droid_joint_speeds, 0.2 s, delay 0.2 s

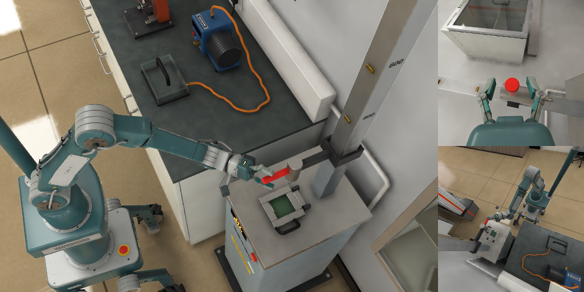R joints 11 29 104 -138 63 53, 642 -237 323, 66 -73 17, 2 -21 -98, 52. Base. Camera 334 -702 1439, 16 48 -86, 95 -32 0

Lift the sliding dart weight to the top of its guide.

[0.01, 0.00, 0.00, -0.01, 0.00, 0.00, 0.84, 0.000, 0.000, 0.00]
